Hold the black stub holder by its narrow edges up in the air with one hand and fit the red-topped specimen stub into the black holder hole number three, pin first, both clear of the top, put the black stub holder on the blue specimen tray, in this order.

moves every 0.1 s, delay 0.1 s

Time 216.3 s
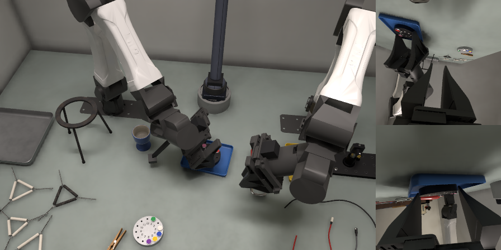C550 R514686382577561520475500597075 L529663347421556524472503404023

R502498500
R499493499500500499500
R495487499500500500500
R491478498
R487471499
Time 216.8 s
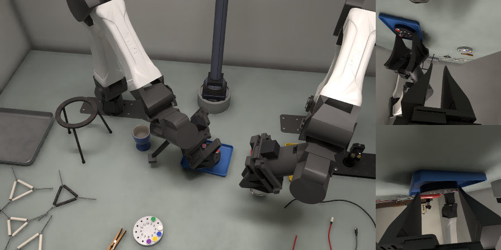C550 R514684381578560519476501597075 L529663347421556524472503404023

R482464500
R478459502
R476460504
R477465508
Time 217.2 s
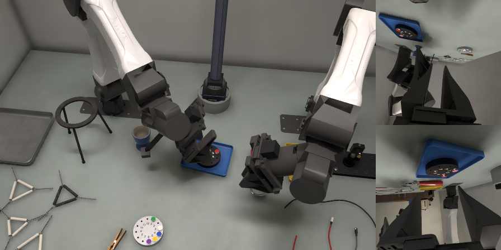C550 R510673378579560516477504597075 L529663347421556524472503404023

R480474511
R485482512
R490490511
R494495509503498501500
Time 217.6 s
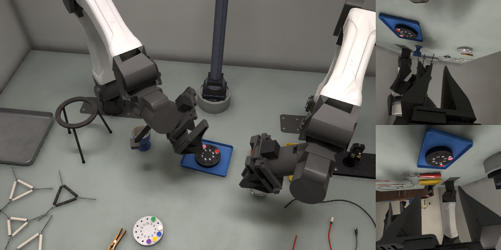C550 R505664378578561517477502597075 L529663347421556524472503404023

hold
hold
hold
hold
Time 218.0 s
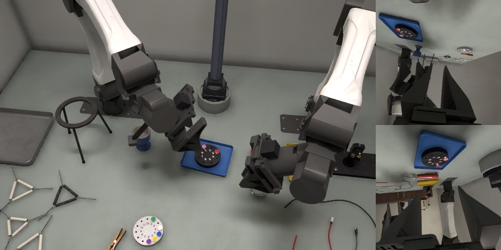C550 R504664379577561519476500597075 L529663347421556524472503404023

hold
hold
hold
hold
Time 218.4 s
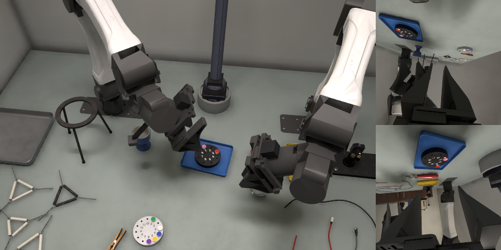C550 R504664379577561519476500597075 L529663347421556524472503404023

hold
hold
hold
hold
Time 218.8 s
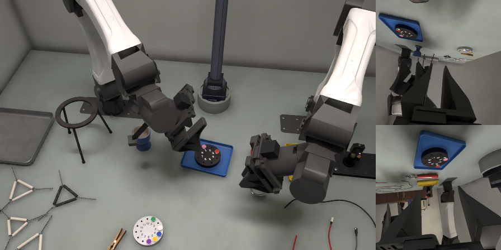C550 R504664379577561519476500597075 L529663347421556524472503404023

done
